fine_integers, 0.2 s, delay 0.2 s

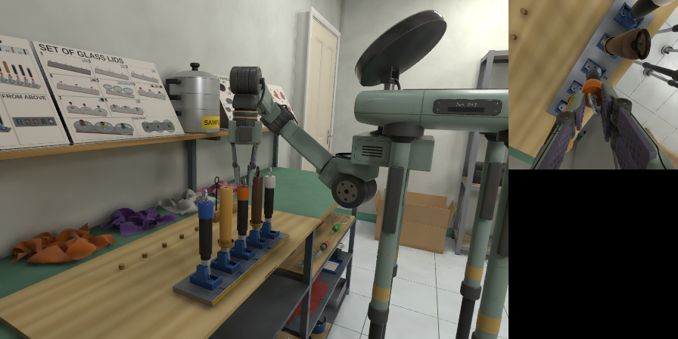R 453 308 248, 0 0 -100, -83 -56 0, 20. Base. Camera 50 986 427, 47 -86 -19, -87 -48 3
45264,30758,24816,-27680,14776,12,1977,0,0,0

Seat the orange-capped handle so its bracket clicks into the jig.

45254,30781,24758,-28872,12267,22,1519,7,-6,1
